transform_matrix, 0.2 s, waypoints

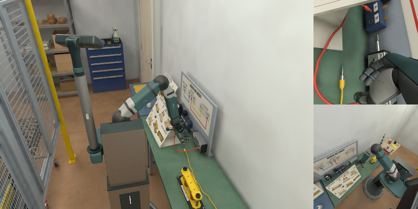R 156 -479 103, -37 -11 -92, 67 -72 -18, 25, tips 15 27 124, 24 67 125, 6 67 125. Base. Camera -1068 7 1234, 84 -18 -52, -21 -98 0
matrix: 0.641 0.675 -0.365 0.156 0.691 -0.715 -0.109 -0.479 -0.335 -0.183 -0.924 0.103; gripper: 0.025; thumb: 0.015 0.027 0.124; index: 0.024 0.067 0.125; middle: 0.006 0.067 0.125
base: 0.000 0.000 0.000

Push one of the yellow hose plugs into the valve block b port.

matrix: 0.747 0.597 -0.292 0.157 0.586 -0.799 -0.133 -0.475 -0.312 -0.072 -0.947 0.104
